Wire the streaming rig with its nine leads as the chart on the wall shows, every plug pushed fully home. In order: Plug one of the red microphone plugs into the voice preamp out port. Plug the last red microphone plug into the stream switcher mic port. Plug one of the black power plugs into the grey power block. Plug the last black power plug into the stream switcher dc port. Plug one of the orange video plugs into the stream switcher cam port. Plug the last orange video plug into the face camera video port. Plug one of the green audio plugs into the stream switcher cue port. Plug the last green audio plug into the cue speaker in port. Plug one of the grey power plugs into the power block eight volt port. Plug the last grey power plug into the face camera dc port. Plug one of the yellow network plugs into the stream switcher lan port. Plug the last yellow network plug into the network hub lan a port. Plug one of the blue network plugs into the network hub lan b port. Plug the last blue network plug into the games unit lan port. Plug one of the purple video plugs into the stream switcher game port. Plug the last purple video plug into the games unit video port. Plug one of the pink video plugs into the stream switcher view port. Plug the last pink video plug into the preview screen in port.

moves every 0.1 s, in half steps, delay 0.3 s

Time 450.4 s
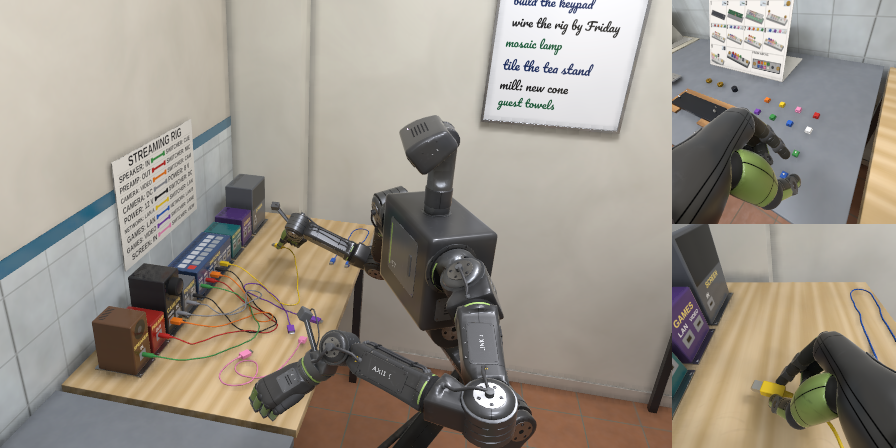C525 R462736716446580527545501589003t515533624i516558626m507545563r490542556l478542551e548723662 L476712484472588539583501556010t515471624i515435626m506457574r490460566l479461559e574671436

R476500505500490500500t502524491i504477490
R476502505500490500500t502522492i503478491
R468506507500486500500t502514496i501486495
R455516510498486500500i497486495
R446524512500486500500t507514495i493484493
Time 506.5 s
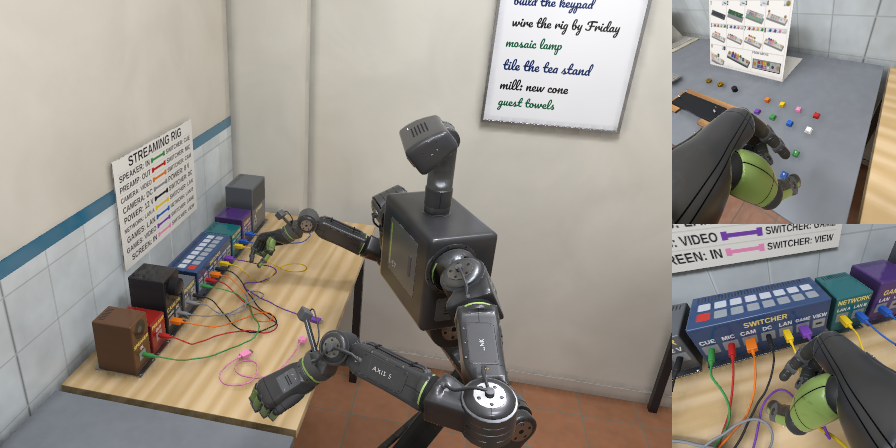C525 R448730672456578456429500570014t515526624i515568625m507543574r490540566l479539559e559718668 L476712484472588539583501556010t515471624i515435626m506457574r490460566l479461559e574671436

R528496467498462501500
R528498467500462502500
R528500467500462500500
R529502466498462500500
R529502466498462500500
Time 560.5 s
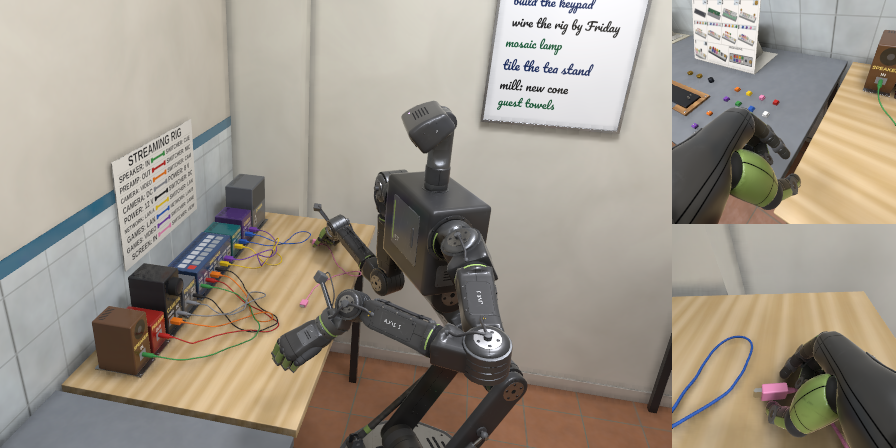C525 R497753755445578529547500588012t516528623i516567624m507544572r490541564l479539558e554736658 L484712521471588539581501558010t515471624i515435626m506457574r490460566l479461559e582671476

R500494502496480493500t500499501i499501501m500500497r500500497l500500498e548496548
R497492503496472491500t500499501m500500497l500500498
R497492503494468488500i499501501m500501498r500501499l500501499
R496494501495466487500t499496501i499503501m500501500
R496496501497468487500m500500502r499501501l500500501
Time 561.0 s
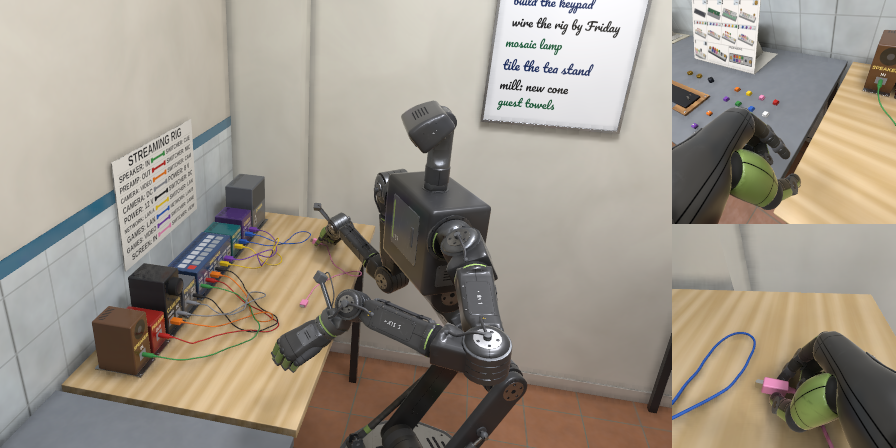C525 R496752755445580523539500592002t516535622i516560623m507544567r490541559l479540554e560736663 L483712521471588539581501558010t515471624i515435626m506457574r490460566l479461559e582671476

R497498503498470489500t499492502i499506501m499499508r500499507l500499506
R498498501498478491500t500494501
R498498501499486494500l500499504
R498498500499492498500m500500502r500500502l500500502
Rm500500502
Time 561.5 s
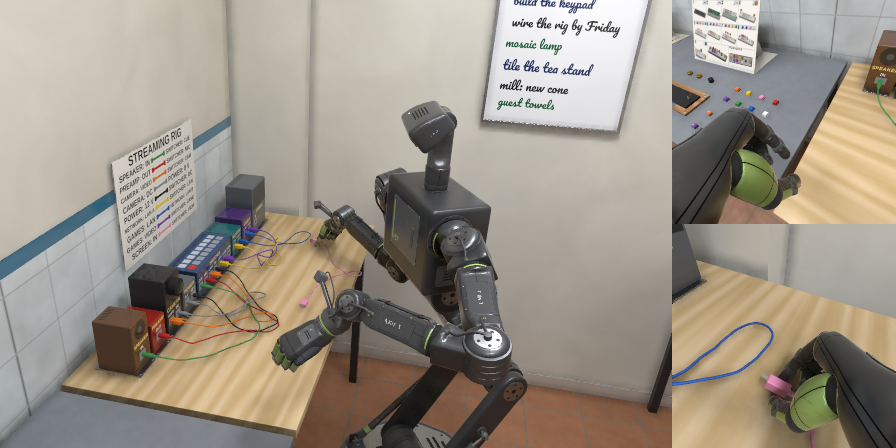C525 R495751755451587505511500599009t515530624i515565625m507544568r490541560l479540555e569732676 L484712521471588539581501558010t515471624i515435626m506457574r490460566l479461559e582671476

R502498500500500500500
hold
Rt500505500i501494500
hold
Ri501494500
Rt500504500i500494500
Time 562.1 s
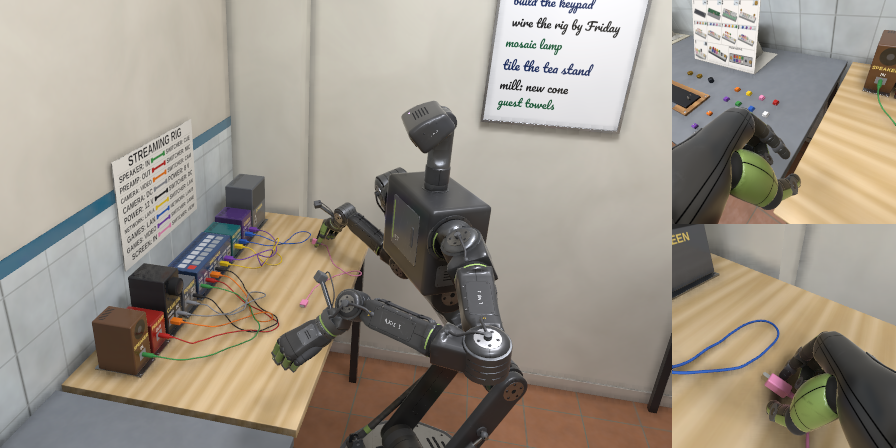C525 R495751755453588501504501600015t515526624i515568625m506543574r490540566l478540559e571731679 L484712521471588539581501558010t515471624i515435626m506457574r490460566l479461559e582671476

Ri500494500
Rt500504500i500494500
Rt500504500i501494500
Rt500503499i501495498
Rt501512496i502487495m500500498r500500498l501500498
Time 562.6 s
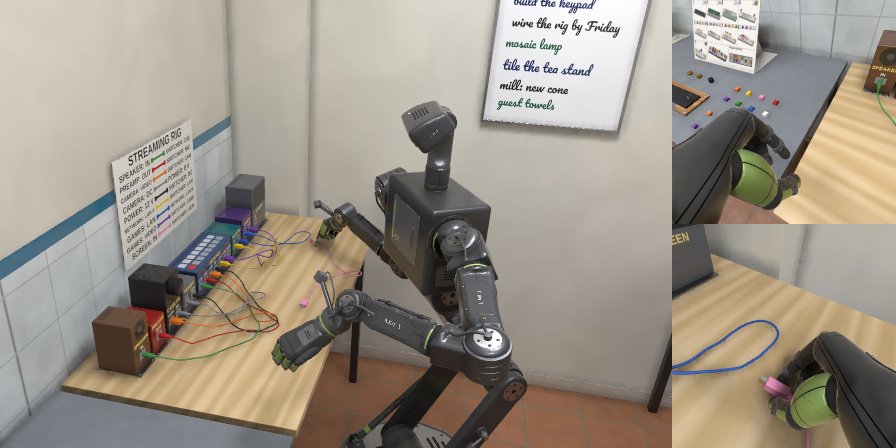C525 R495751755453588501504501600004t515533624i516559626m506543575r490540566l478540559e571731679 L484712521471588539581501558010t515471624i515435626m506457574r490460566l479461559e582671476

Rt502520492i504480491m500500497r500500497
Rt502523491i504479490m500500497l501500497
Ri500478490m500500497r500500497
Rt506520493i496479490m500500497r500500497l500500498
Rt510520493m500500497l500500498
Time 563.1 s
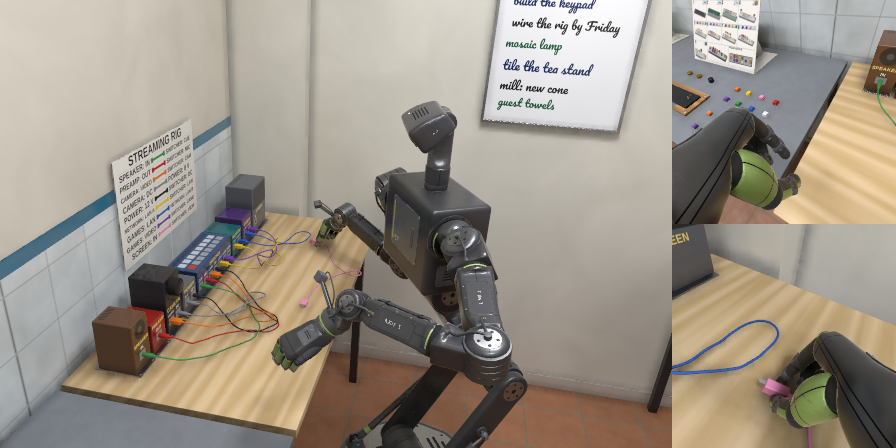C525 R495751755453588501504501600000t515535624i520556626m506543573r490540564l479540558e571731679 L484712521471588539581501558010t515471624i515435626m506457574r490460566l479461559e582671476

Rt511520493i502478490m500500497r500500497l500500498
hold
Rt507522491i504479490m500500497r500501497l500501498
hold
Rt504522491m500500497l500501498
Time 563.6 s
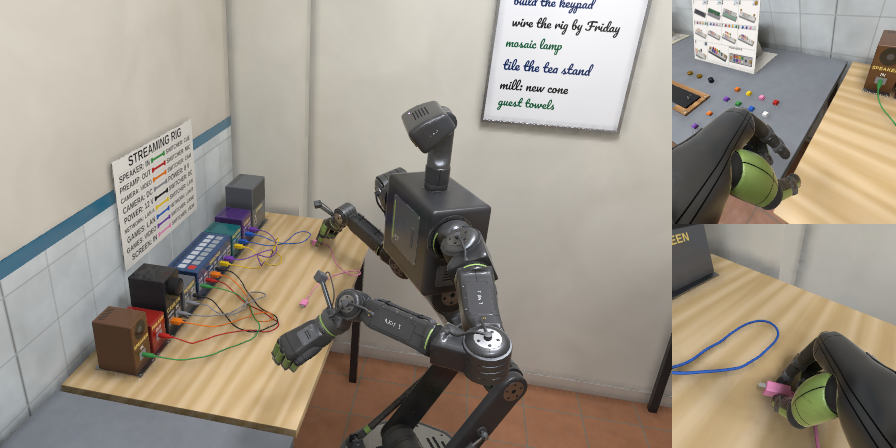C525 R495751755453588501504501600000t514535624i516556625m506543568r491540560l479540555e571731679 L484712521471588539581501558010t515471624i515435626m506457574r490460566l479461559e582671476

Rr499501499l500501498
hold
Rt503521492m500501499r499501499l500501499
hold
hold
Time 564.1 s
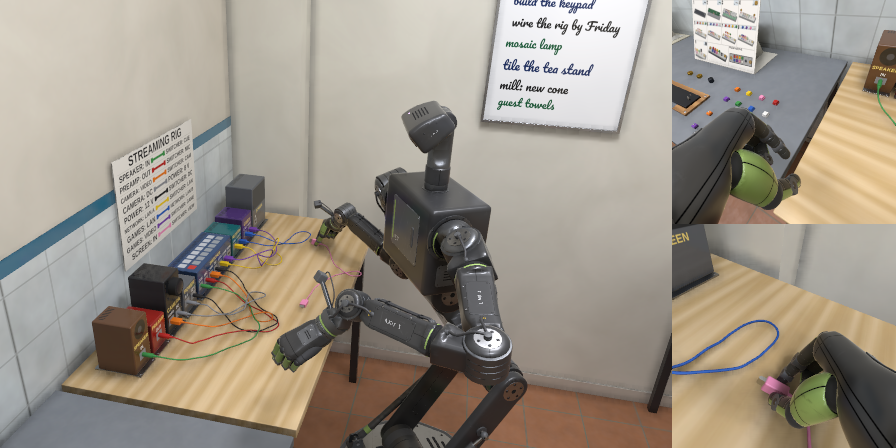C525 R495751755453588501504501600000t517535624i517556625m506543564r490542557l478541551e571731679 L484712521471588539581501558010t515471624i515435626m506457574r490460566l479461559e582671476

R500480502m500501499r500501499e506494512
R501460502498500500500
R501458502489504502500
R501466504477508501500
R499476504469510501500
R501484504465512502500
R503490505464514504500
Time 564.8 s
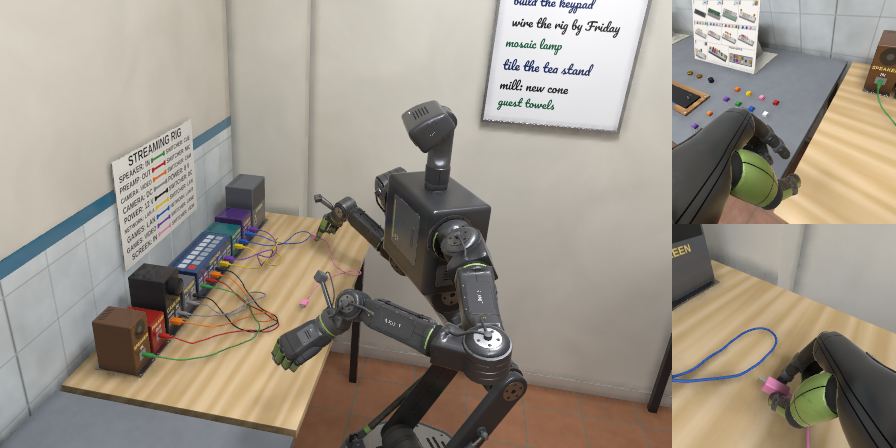C525 R495745755453588499506504600001t517535624i517556625m506545563r490543556l478542551e571730682 L484712521471588539581501558010t515471624i515435626m506457574r490460566l479461559e582671476

R503490507464512506500
R501488504464512506500
R501488504464512506500
R503490505464514506500
R503490505465514508500
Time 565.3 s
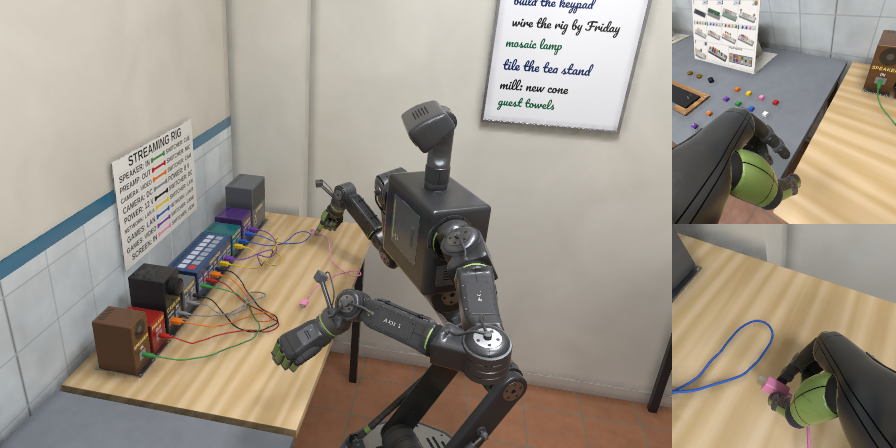C525 R496741755448583477516535592001t517535624i517556625m506545563r490543556l478542551e562728691 L484712521471588539581501558010t515471624i515435626m506457574r490460566l479461559e582671476

R503492503465514510500e486488525
R505492503465512510500e505482530
R505492503467512511500e519478533
R505492503467514511500e524478530
R506492501466514513500e525480526
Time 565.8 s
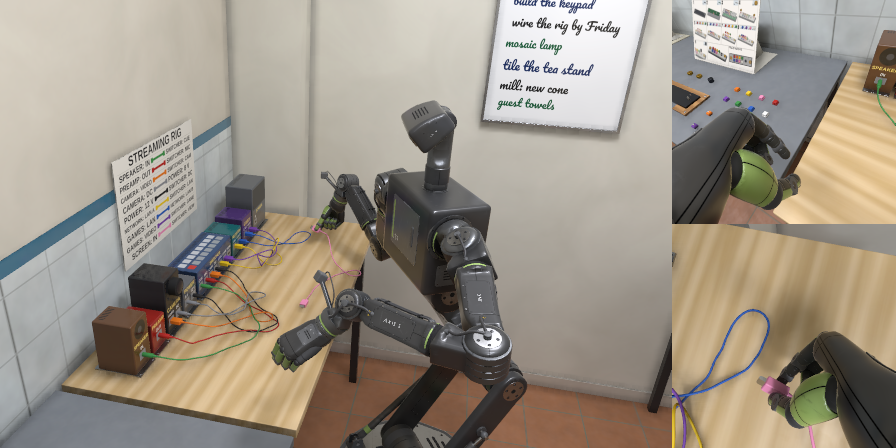C525 R496738756438567459522565573001t517535624i517556625m506545563r490543556l478542551e555725698 L483712521471588539581501558010t515471624i515435626m506457574r490460566l479461559e582671476

R504492501466514515500e526482522
R504492501466512515500e526482520
R504492501468512515500e527484517
R504492501468514515500e528484513
R504496501470514516500e527488508
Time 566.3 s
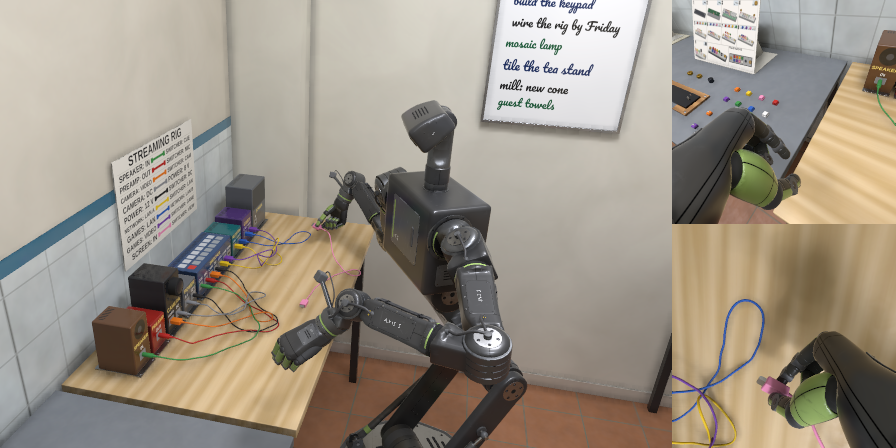C525 R496736756426544449520587546001t517535624i517556625m506545563r490543556l478542551e561720705 L484712521471588539581501558010t515471624i515435626m506457574r490460566l479461559e582671476

R504502499474512515500e524492503
R502512499481510512500e521498497
R502520499490508506500e514502493
R500526498500504500500
R500526498507500496500
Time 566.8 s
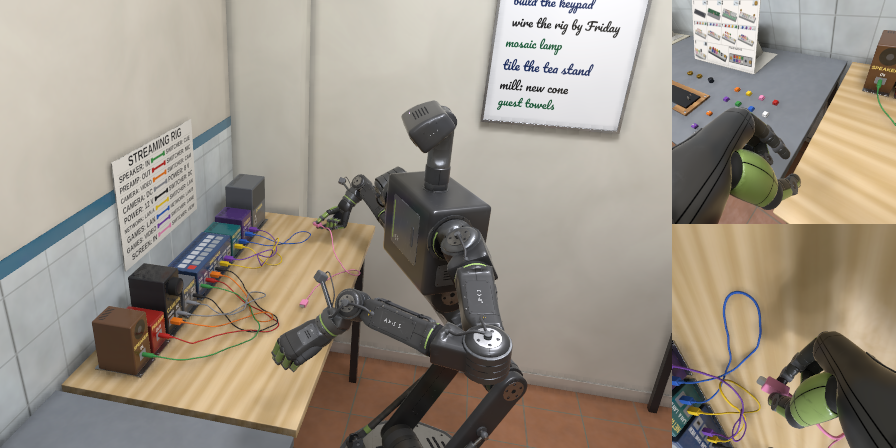C525 R497734756416518449511598518001t517535624i517556625m506545563r490543556l478542551e568716708 L484712521471588539581501558010t515471624i515435626m506457574r490460566l479461559e582671476

R500524498510500494500
R500528498514500491500
R499534498522500487500
R499530498526500484500
R499524496526500484500t502521492
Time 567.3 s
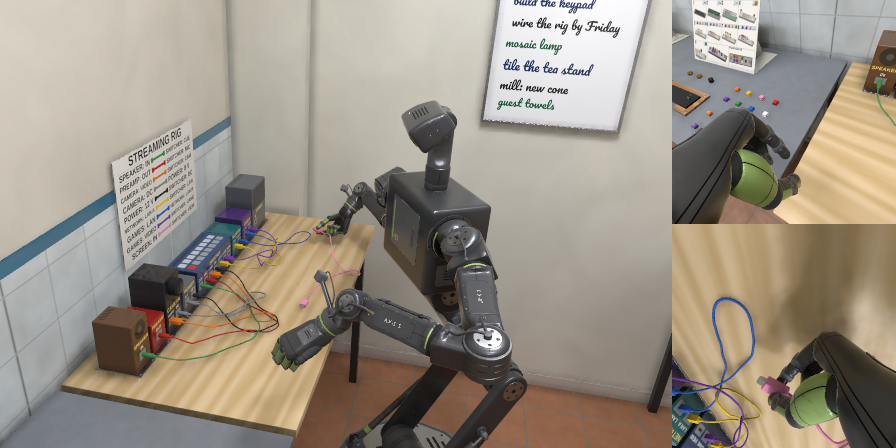C525 R497741756414518452511598517001t517535624i517556625m506545563r490543556l478542551e570717707 L484712521471588539581501558010t515471624i515435626m506457574r490460566l479461559e582671476

R499514496522500487500
R500508498514500491500
R500504500507500496500
hold
hold
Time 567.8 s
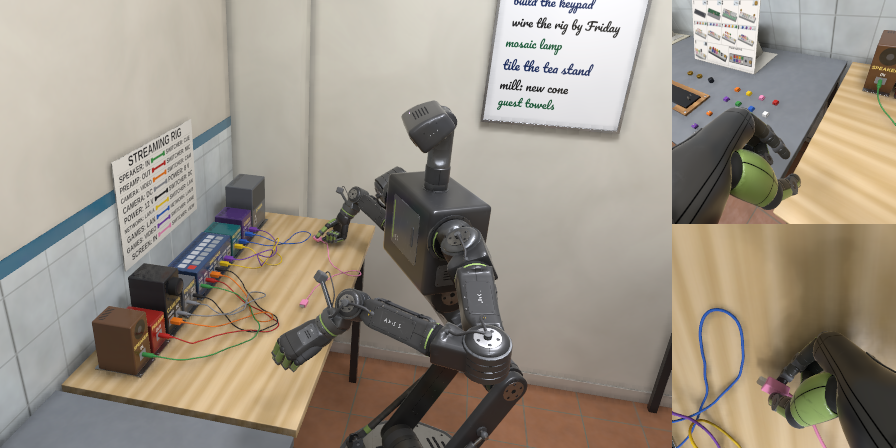C525 R497749756418538458523590537001t516535624i517556625m506545563r490543556l478542551e573719703 L484712521471588539581501558010t515471624i515435626m506457574r490460566l479461559e582671476

hold
Rt501511497i501488496
Rt501500500i500499500
Rt500498500i500502500
Rt500496500i500504500
Rt500490499i500511499m500500502r500499502l500499501
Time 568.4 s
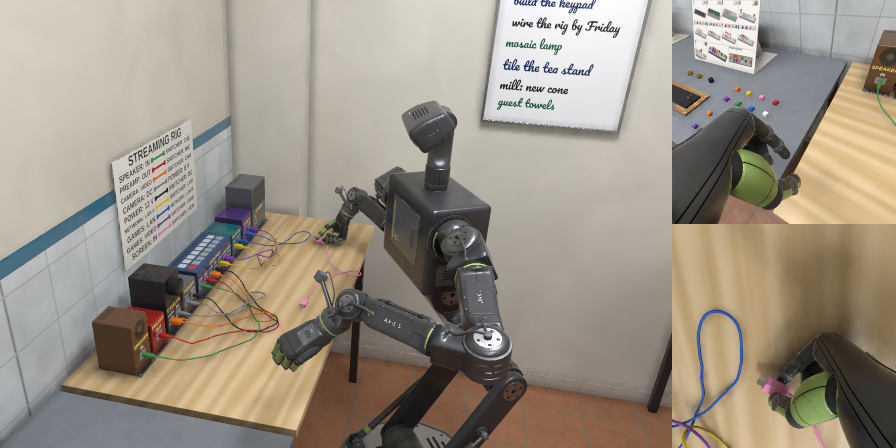C525 R497750756419541459525588540001t516535624i516556625m506545563r490543556l478542551e573719703 L484712521471588539581501558010t515471624i515435626m506457574r490460566l479461559e582671476

Rt499487500i499516499m500497504r500497503l501497503
Rt499492500i499512500m500499505r500498506l500499504
Ri498513501m500499508r500499504l500499503
Rt500501500i498513501r500500503l500501504
Ri498514501m500500505r500500502l501499504
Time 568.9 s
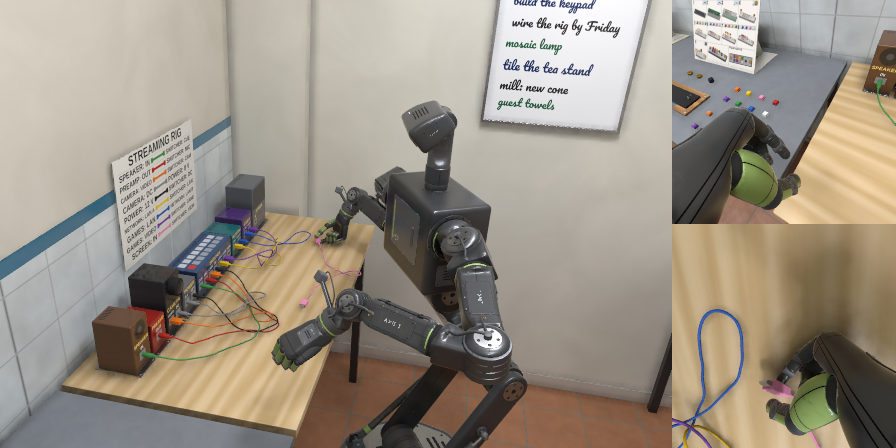C525 R496749756419541459524589540014t516525624i517562624m506544565r490541558l478541552e573719703 L484712521471588539581501558010t515471624i515435626m506457574r490460566l479461559e582671476

Ri498514501r500500502l501499504
Ri498515501m500500502r500500502
R504500501i498516501r500500502
R504488501i498517501r500500502
R504478501503500497500i498516501
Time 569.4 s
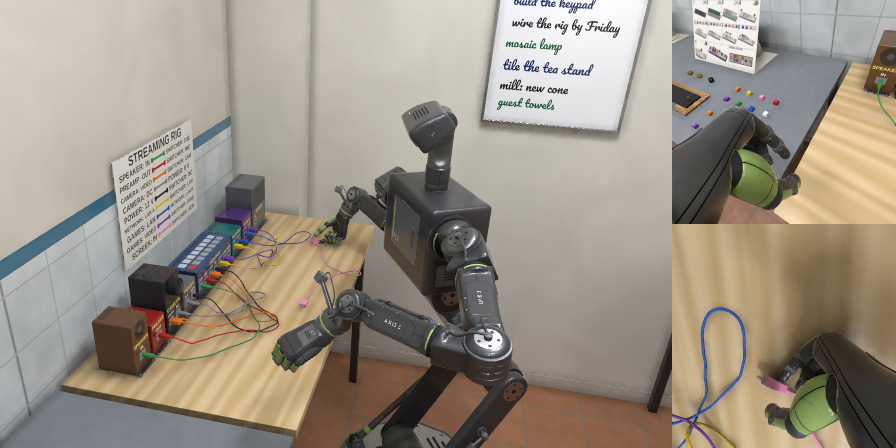C525 R496749756419541459524588540017t515522624i516566624m506543573r490540563l479539558e573719703 L484712521471588539581501558010t515471624i515435626m506457574r490460566l479461559e582671476

R502474499508502494500i498511501
R499476494517502490500i499503501
R498484489526504485500i501491500
R499488487530504484500i502488500
R499490485533504483500
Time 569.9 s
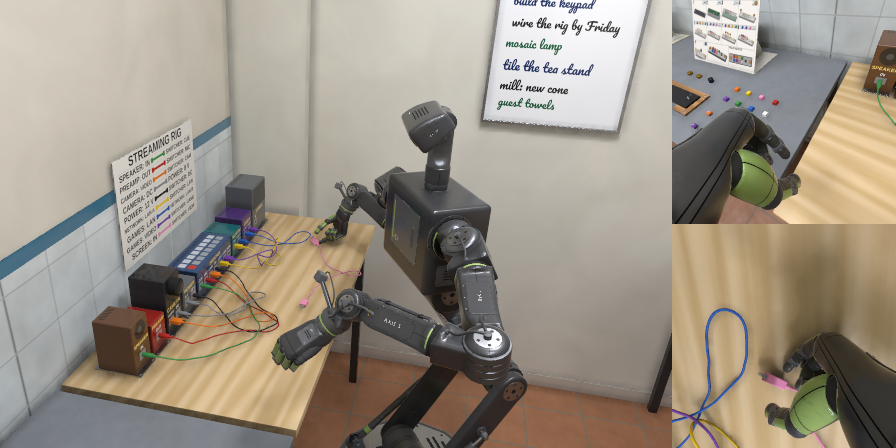C525 R497745756419544461527587542026t515522624i514583625m506543574r490540565l479539559e574718704 L484712521471588539581501558010t515471624i515435626m506457574r490460566l479461559e582671476

R497492487533504483500
R497492487533504483500
R497492487533504481500
R497494485535502481500
R497494487535502483500
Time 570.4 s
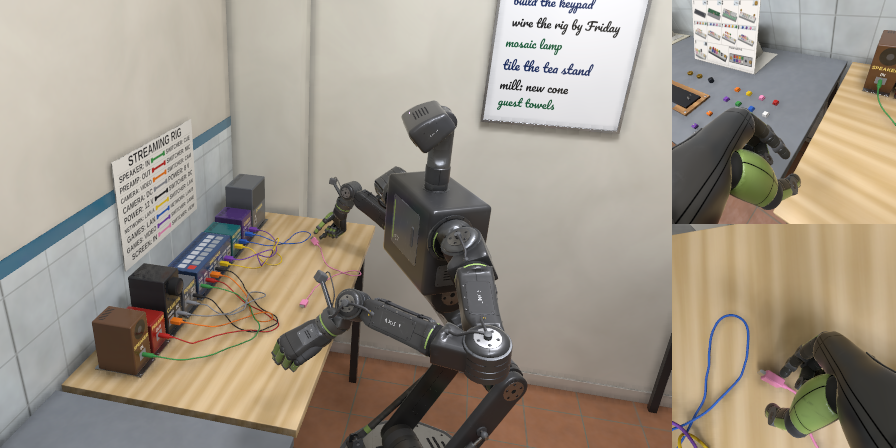C525 R497742754426564478540567562021t515523624i515572626m506543574r490540566l479539559e579718701 L484712521471588539581501558010t515471624i515435626m506457574r490460566l479461559e582671476

R497494487533504483500
R497494487533504483500
R497494485535502481500e501496506
R497496487533500481500e500494508
R498498489531502482500e496496507
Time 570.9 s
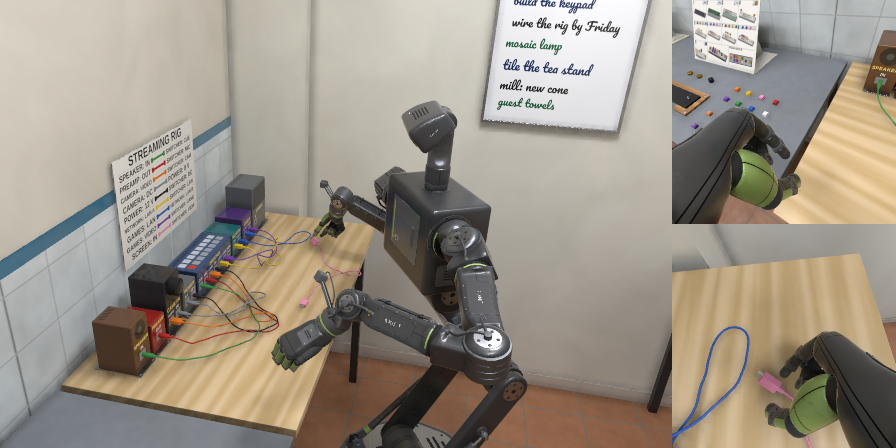C525 R496742751438578503551537577020t515523624i515572626m506543574r490540566l479539559e580718700 L484712521471588539581501558010t515471624i515435626m506457574r490460566l479461559e582671476

R498498489525502487500
R498496491518500492500
R499496496512500494500
hold
R500500500
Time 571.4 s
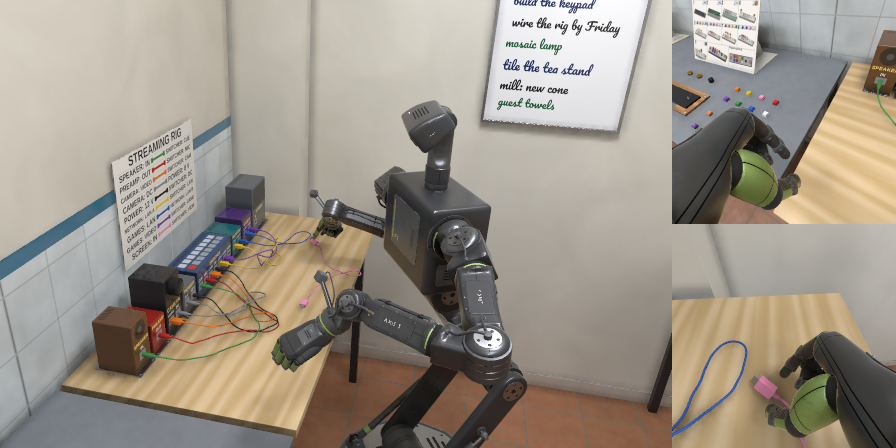C525 R496741749451582528556506583020t515523624i515572626m506543574r490540566l479539559e580718701 L484712521471588539581501558010t515471624i515435626m506457574r490460566l479461559e582671476

hold
hold
hold
hold
hold
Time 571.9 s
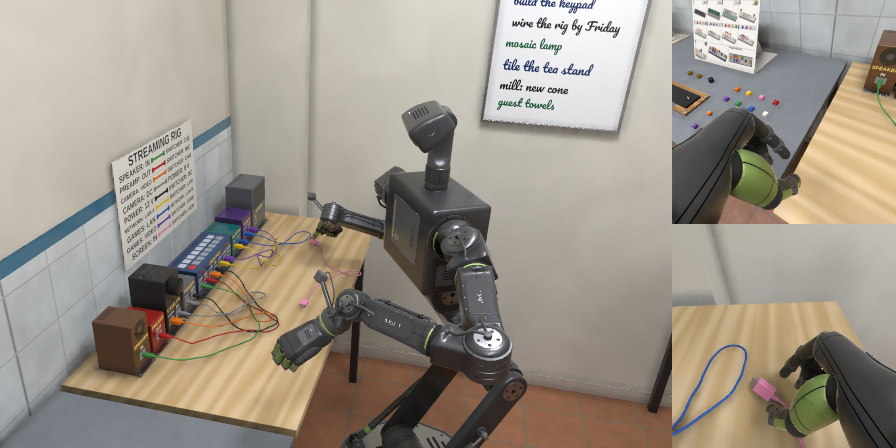C525 R496741748453582532556500583020t515523624i515572626m506543574r490540566l479539559e579718702 L484712521471588539581501558010t515471624i515435626m506457574r490460566l479461559e582671476

hold
hold
hold
hold
hold
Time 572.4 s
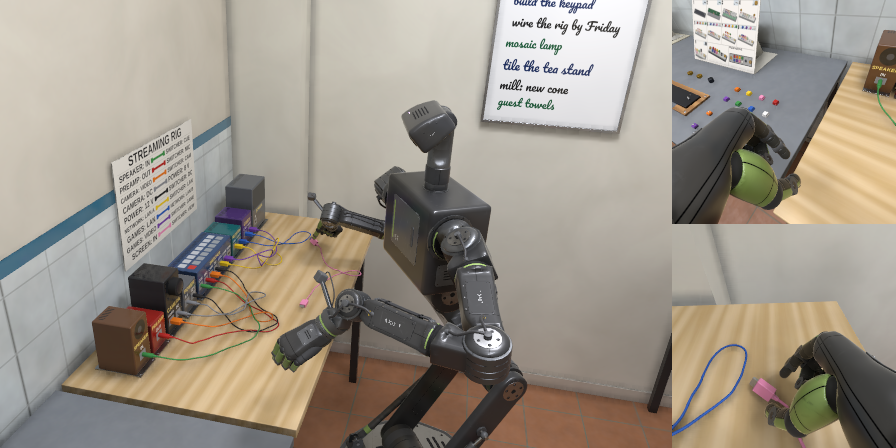C525 R496741748453582532556500583020t515523624i515572626m506543574r490540566l479539559e579718702 L484712521471588539581501558010t515471624i515435626m506457574r490460566l479461559e582671476

hold
hold
hold
hold
hold
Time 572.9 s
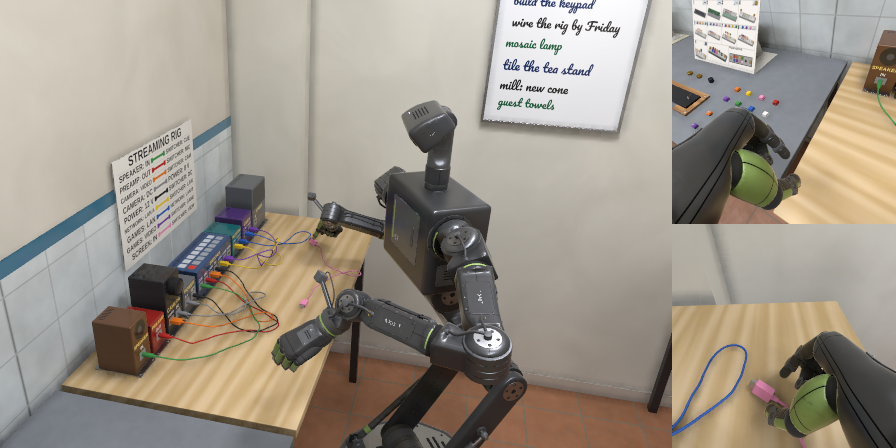C525 R496741748453582532556500583020t515523624i515572626m506543574r490540566l479539559e579718702 L484712521471588539581501558010t515471624i515435626m506457574r490460566l479461559e582671476

hold
hold
hold
hold
R493496494500494500500t500499500
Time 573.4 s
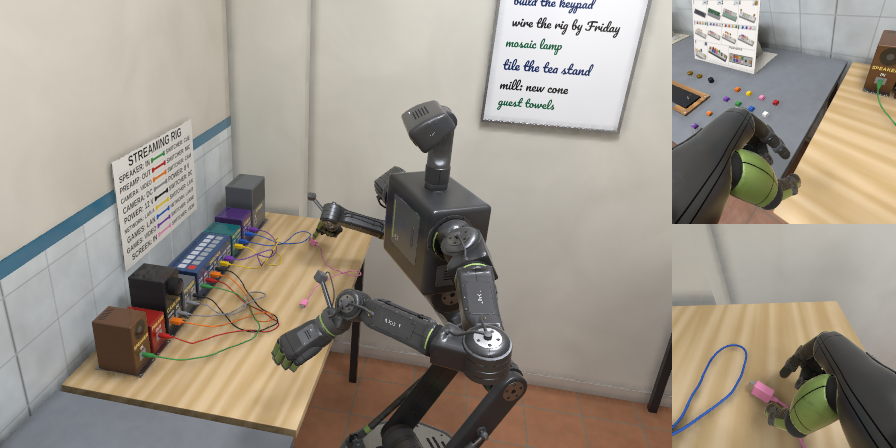C525 R496741748453582532556500583020t515523624i515572626m506543574r490540566l479539559e579718702 L484712521471588539581501558010t515471624i515435626m506457574r490460566l479461559e582671476

R484494488500486500500
R476492480500476500500
R467490474500470502500e511486515
R462488471500466502500e510482519
R460488468500464502500e508482518
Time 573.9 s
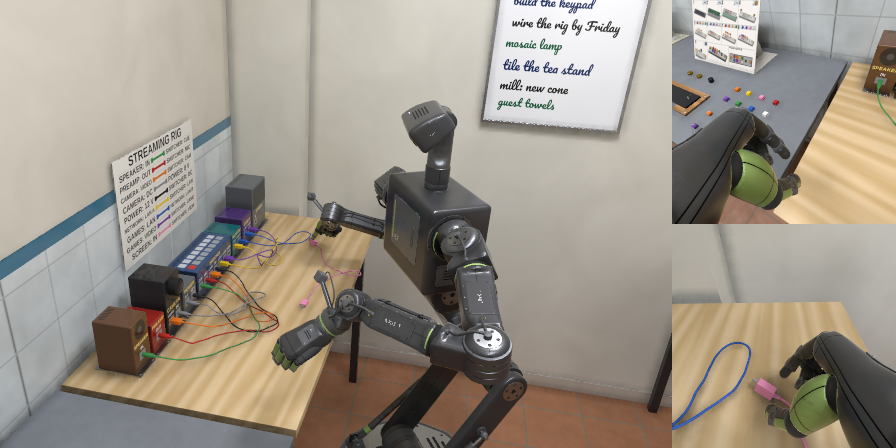C525 R495740747451582530552500585021t515522624i515572626m506543574r490540566l479539559e579717702 L484712521471588539581501558010t515471624i515435626m506457574r490460566l479461559e582671476

R460486468500462502500
R460488468500462502500
R458486470500462502500
R458486470500464502500e496476526
R458486470500464502500e493474529
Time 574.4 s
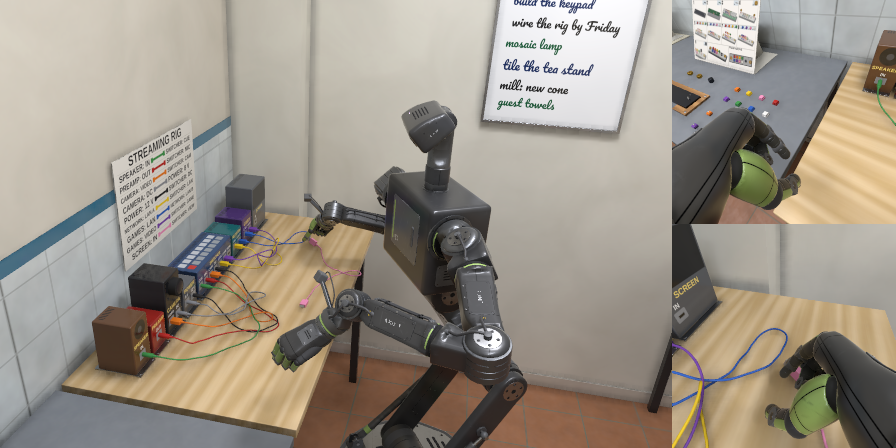C525 R484737739443581513523500597021t515522624i515572626m506543574r490540566l479539559e581713706 L484712521471588539581501558010t515471624i515435626m506457574r490460566l479461559e582671476

R458488468500462502500
R458488468500462502500
R463488465500462502500
R473490459498464500500
R482494453498464500500e501470523
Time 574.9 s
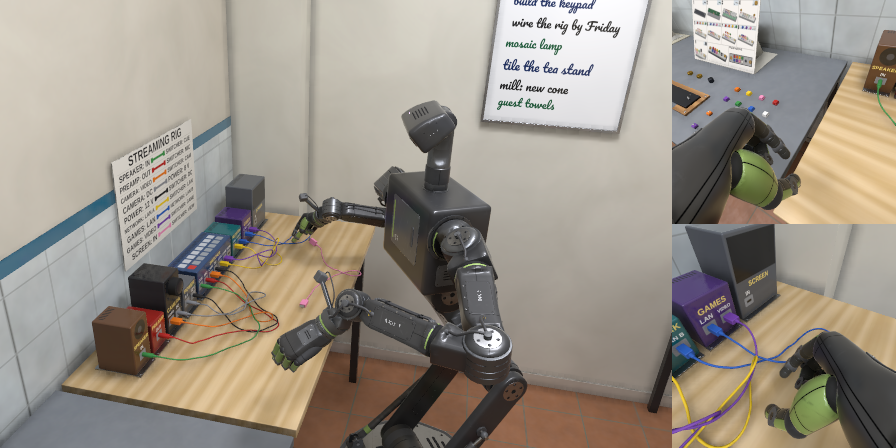C525 R473734729441581493489500599021t515522624i515572626m506543574r490540566l479539559e580707713 L484712521471588539581501558010t515471624i515435626m506457574r490460566l479461559e582671476

R495498443500462502500e512470519
R507502434500462502500e520474511
R520506424498462501500e528490494
R527508418498464501500e533500483
R532512413498464501500e532498485
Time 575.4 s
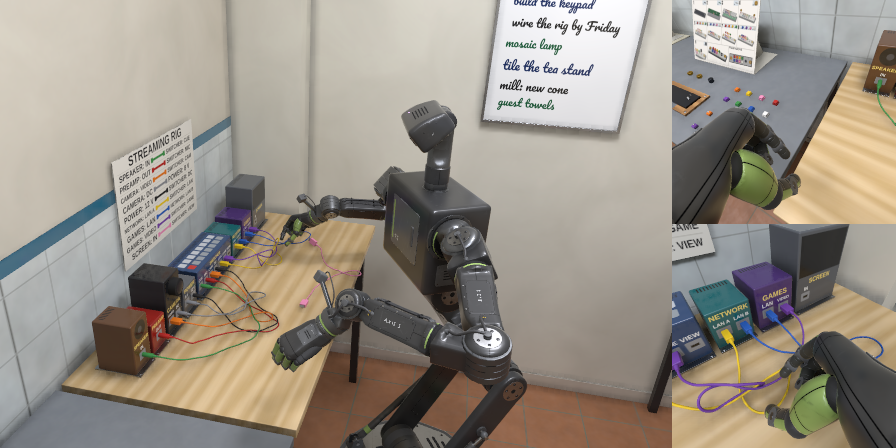C525 R467733717447580474456500590021t515522624i515572626m506543574r490540566l479539559e580700719 L483712521471588539581501558010t515471624i515435626m506457574r490460566l479461559e582671476

R533510411498462501500e530500484
R534512414498462501500e525496489
R534512414498462501500e516484502
R532512413500462500500e505478513
R533510411500462500500e496478518
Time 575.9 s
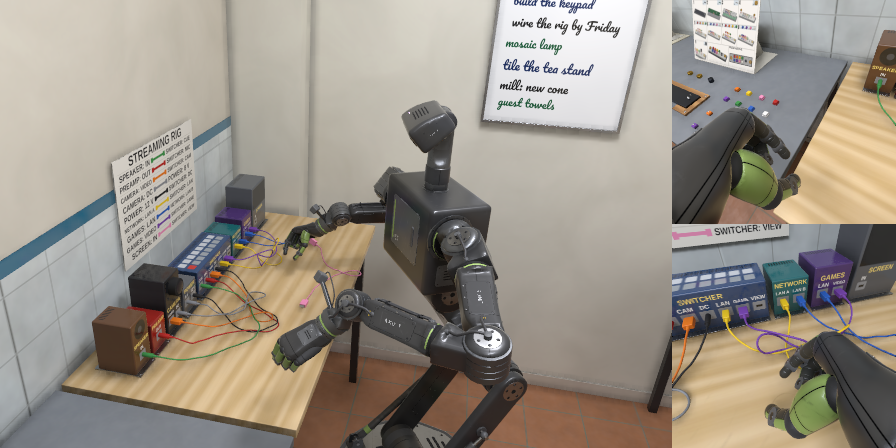C525 R474735694458580456428500569021t515522624i515572626m506543574r490540566l479539559e587699716 L484712521471588539581501558010t515471624i515435626m506457574r490460566l479461559e582671476

R532512413498462500500e490482518
R532512413496464499500e481486520
R529512418498466500500e475492519
R525510426498468500500e471496518
R519506443498476501500e475498513
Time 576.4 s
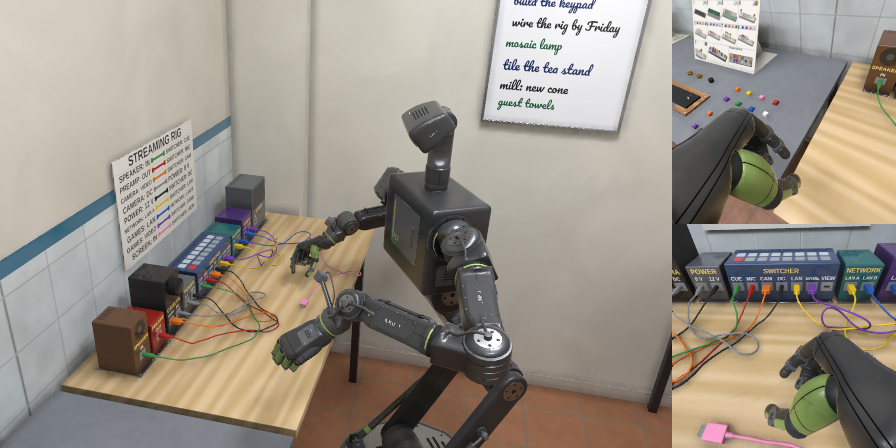C525 R484739670475579444409500541021t515522624i515572626m506543574r490540566l479539559e588695718 L484712521471588539581501558010t515471624i515435626m506457574r490460566l479461559e582671476

R513504462498484500500e481500510
R508502481500492500500e488500506
Re495498503
hold
hold
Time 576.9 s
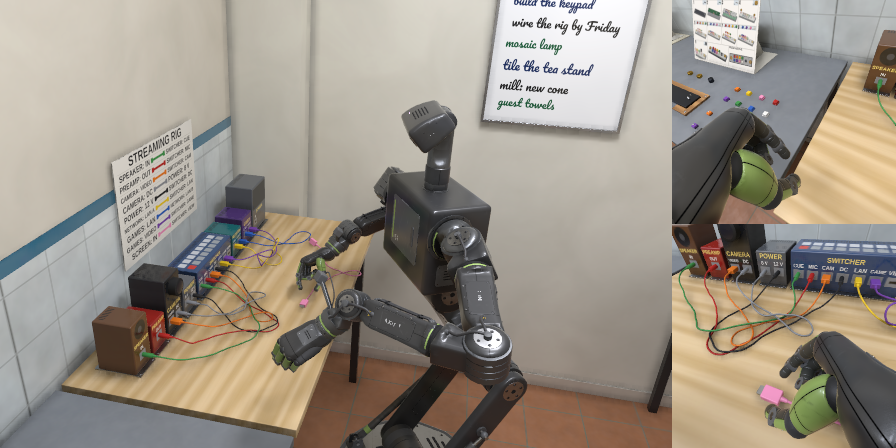C525 R491742652490579439401500517021t515522624i515572626m506543574r490540566l479539559e582695721 L484712521471588539581501558010t515471624i515435626m506457574r490460566l479461559e582671476

R496506501500504500500i500498499
R492514498500510500500t500506499i500492498m500500499
R490524498500514500500t500500501i500499500m500501500
R491528496500516500500t501508499i501493499m500500499r500500499l500500499
R493530496500514500500t500499501i500503501m500500501r500500501l501500500
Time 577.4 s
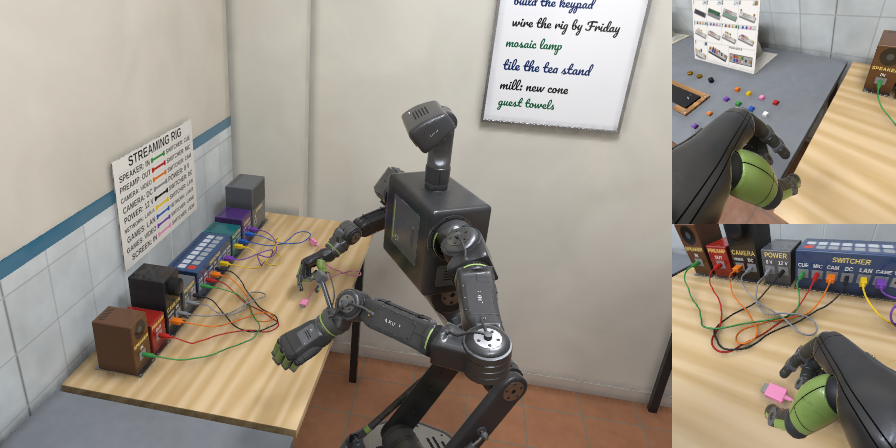C525 R491742652489579439401500517021t515522624i515572626m506543574r490540566l479539559e582695721 L484712521471588539581501558010t515471624i515435626m506457574r490460566l479461559e582671476

R497530497500510498500t500499500l500500501
R498526500l500500501
R500522502
R500512500
R500504500
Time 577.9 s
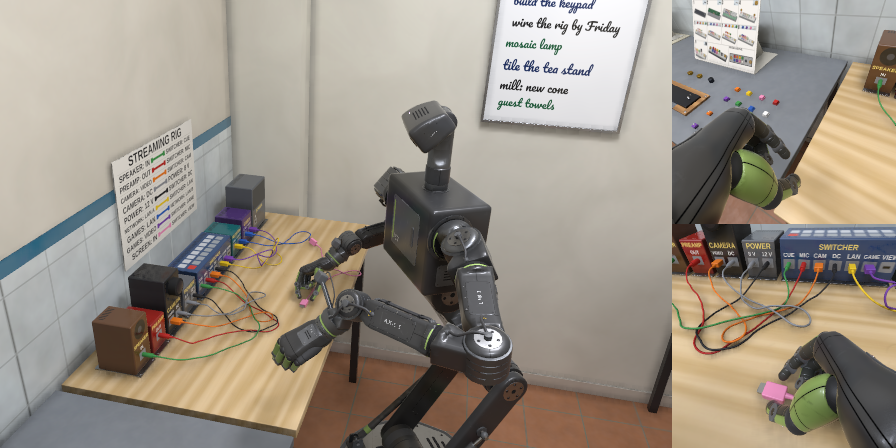C525 R489750651483579441404500529016t515525624i516569625m506543574r490540566l479539560e587706711 L484712521471588539581501558010t515471624i515435626m506457574r490460566l479461559e582671476

Ri499501500
R500504500
Rt500505500i499496500
hold
Ri500496500
Rt500504500i500494500
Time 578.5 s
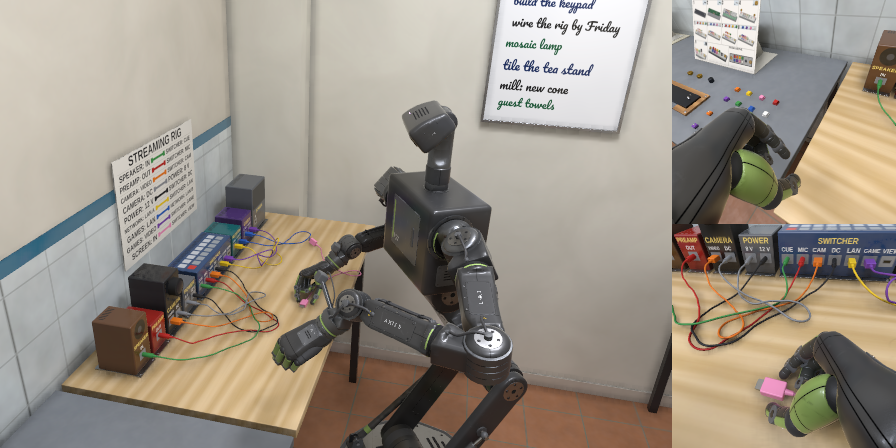C525 R488752651482579441404500529018t515524624i516570625m506543574r490540566l479539560e587707710 L484712521471588539581501558010t515471624i515435626m506457574r490460566l479461559e582671476

Rt500504500
Ri500493500
Rt500504500i500492499
Rt500502500i500494499
Rt500510497i501487496m500500499r500500499l500500499
